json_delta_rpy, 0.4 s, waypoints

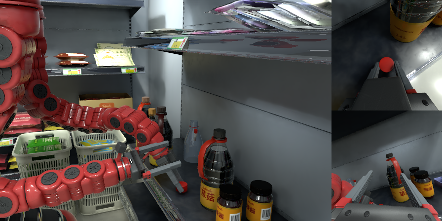R 524 -196 196, 99 1 15, 7 -92 -39, 80. L 607 -97 23, 47 -25 -85, -47 -88 0, 40. Camera 209 -949 532, 36 90 -24, 93 -36 1

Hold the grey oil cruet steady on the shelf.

{"right": {"position": {"x": 52.6, "y": 57.4, "z": -36.0}, "rotation": {"roll": -8.2, "pitch": 3.0, "yaw": 14.4}}, "left": {"position": {"x": -34.5, "y": 56.2, "z": 132.5}, "rotation": {"roll": -4.6, "pitch": -10.1, "yaw": -19.7}, "grip": 0.01}}
